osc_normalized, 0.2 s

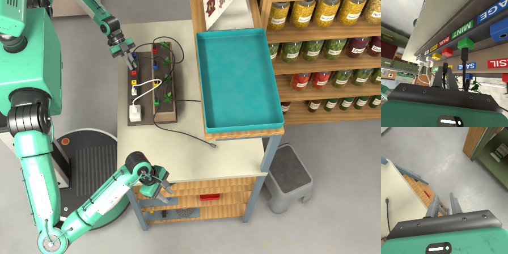R 484 -477 203, 38 -27 -89, -58 -82 1, 28. L 401 211 103, 35 -70 -62, 89 46 -1, 11. Base. Camera 512 -987 1649, 6 47 -88, 99 -15 -1

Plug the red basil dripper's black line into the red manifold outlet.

[0.000, 0.000, 0.000, 0.000, 0.000, 0.000, 0.50, -0.001, 0.003, -0.047, 0.000, 0.000, 0.000, 1.00, 0.000, 0.000, 0.000]
